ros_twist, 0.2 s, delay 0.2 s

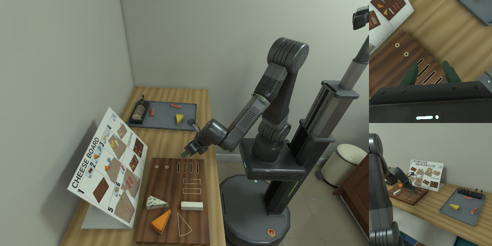R 496 151 109, 38 -33 -86, -66 -75 0, 57. Base. Camera 516 774 782, 0 -78 -63, -100 -2 2

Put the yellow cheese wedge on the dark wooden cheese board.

twist: {linear: {x: 0.064, y: -0.271, z: -0.003}, angular: {x: -0.01, y: 0.00, z: -0.87}}
gripper: {position: 0.057}
cmd_vel: {linear: {x: 0.000, y: 0.000}, angular: {z: 0.00}}
